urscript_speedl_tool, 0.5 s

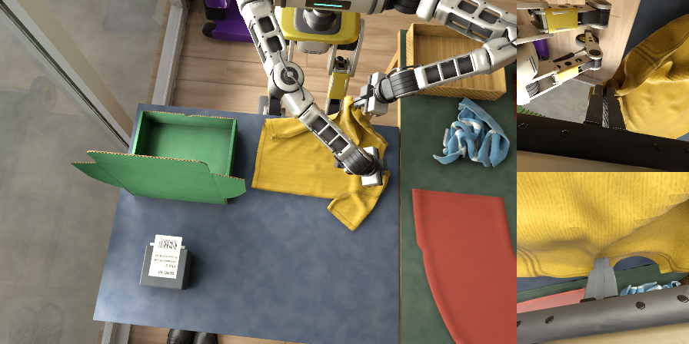R 377 1202 371, 55 83 10, -6 -8 99, 0. L 299 1100 560, -31 92 22, -16 18 -97, 4. Base. Camera 1220, 0 96 29, 100 0 0

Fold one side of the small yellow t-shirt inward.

speedl(in_tool([0.000, 0.000, 0.000, 0.00, 0.00, 0.00]), a=5) # right
rq_move(255) # right
speedl(in_tool([0.027, -0.036, 0.043, 0.24, 0.00, -0.01]), a=5) # left
rq_move(252) # left
set_base([0.000, 0.000, 0.000])
